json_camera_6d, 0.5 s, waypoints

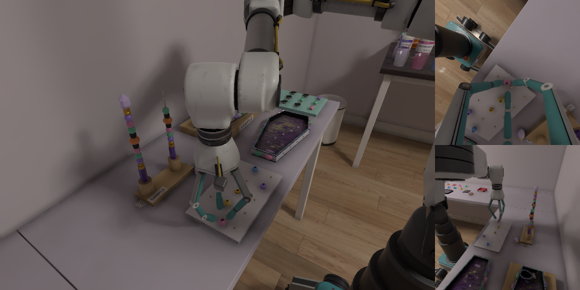R 8 149 554, 6 80 59, -90 -21 37, 25, tips 0 -19 200, 17 9 199, -16 10 200. Camera 492, -3 -82 -57
{"arm": {"position": [0.008, 0.149, 0.554], "rotation": [-0.422, 0.558, -0.715, -0.905, -0.208, 0.372], "gripper": 0.025, "thumb": [0.000, -0.019, 0.200], "index": [0.017, 0.009, 0.199], "middle": [-0.016, 0.010, 0.200]}}

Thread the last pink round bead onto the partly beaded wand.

{"arm": {"position": [0.011, 0.172, 0.571], "rotation": [-0.500, 0.505, -0.704, -0.866, -0.264, 0.425], "gripper": 0.025, "thumb": [0.000, -0.019, 0.200], "index": [0.017, 0.010, 0.200], "middle": [-0.016, 0.010, 0.200]}}
